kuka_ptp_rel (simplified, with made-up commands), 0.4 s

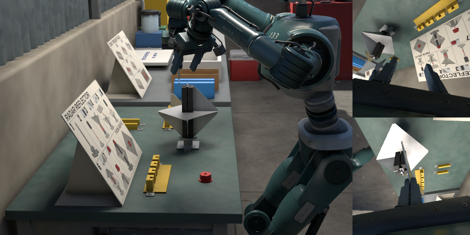R joints 123 -2 -107 75 -62 102 -24, 434 7 304, 3 -35 -94, 100 8 0, 1. L joints 117 78 -86 120 112 -80 -3, 400 256 344, 35 -41 -84, 76 65 0, 60. Torso joints 385. Base. Camera 296 1805 664, 8 -95 -29, -100 -8 -2

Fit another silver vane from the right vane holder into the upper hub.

R: PTP_REL {A1 -0.15, A2 -1.82, A3 0.24, A4 2.37, A5 2.23, A6 -1.19, A7 7.84}
R: GRIP(0.0)
L: PTP_REL {A1 -0.20, A2 0.19, A3 -0.13, A4 0.23, A5 -0.18, A6 0.27, A7 -0.07}
SET_torso({t1 2.1})
